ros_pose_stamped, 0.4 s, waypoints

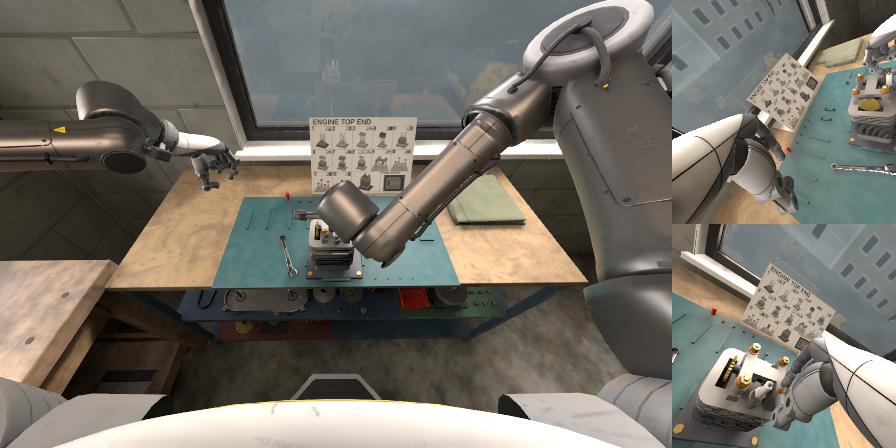R 494 -28 209, 4 -1 -100, 96 -26 4, 2, tips 17 37 122, 19 64 123, 7 47 71, -11 45 63. L 581 288 296, 0 0 -100, -81 58 0, 13, tips 16 -30 123, 18 -72 124, 7 -47 80, -11 -44 71. Base. Head 0 50. Camera 133 4 668, 64 0 -77, 0 -100 0
right_pose: {position: {x: 0.4941, y: -0.0279, z: 0.2088}, orientation: {x: 0.795, y: 0.607, z: 0.013, w: 0.015}}
right_gripper: {position: 0.0021}
right_thumb: {thumb_x: 0.0175, thumb_y: 0.0371, thumb_z: 0.1219}
right_index: {index_x: 0.0187, index_y: 0.0642, index_z: 0.1227}
right_middle: {middle_x: 0.0069, middle_y: 0.0466, middle_z: 0.0713}
right_ring: {ring_x: -0.0106, ring_y: 0.0450, ring_z: 0.0627}
left_pose: {position: {x: 0.5811, y: 0.2880, z: 0.2963}, orientation: {x: 0.458, y: -0.889, z: 0.000, w: 0.002}}
left_gripper: {position: 0.0135}
left_thumb: {thumb_x: 0.0162, thumb_y: -0.0296, thumb_z: 0.1226}
left_index: {index_x: 0.0179, index_y: -0.0717, index_z: 0.1240}
left_middle: {middle_x: 0.0071, middle_y: -0.0468, middle_z: 0.0796}
left_ring: {ring_x: -0.0109, ring_y: -0.0436, ring_z: 0.0712}
base: {forward: 0.0000, left: 0.0000, turn_left: 0.000}
head: {pan: -0.001, tilt: 0.873}

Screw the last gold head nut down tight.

right_pose: {position: {x: 0.4940, y: -0.0284, z: 0.2092}, orientation: {x: 0.557, y: 0.830, z: 0.017, w: 0.009}}
right_gripper: {position: 0.0072}
right_thumb: {thumb_x: 0.0173, thumb_y: 0.0332, thumb_z: 0.1221}
right_index: {index_x: 0.0187, index_y: 0.0676, index_z: 0.1226}
right_middle: {middle_x: 0.0069, middle_y: 0.0467, middle_z: 0.0716}
right_ring: {ring_x: -0.0106, ring_y: 0.0448, ring_z: 0.0623}
left_pose: {position: {x: 0.5809, y: 0.2872, z: 0.2967}, orientation: {x: 0.458, y: -0.889, z: -0.001, w: 0.002}}
left_gripper: {position: 0.0129}
left_thumb: {thumb_x: 0.0163, thumb_y: -0.0295, thumb_z: 0.1226}
left_index: {index_x: 0.0179, index_y: -0.0715, index_z: 0.1239}
left_middle: {middle_x: 0.0071, middle_y: -0.0468, middle_z: 0.0797}
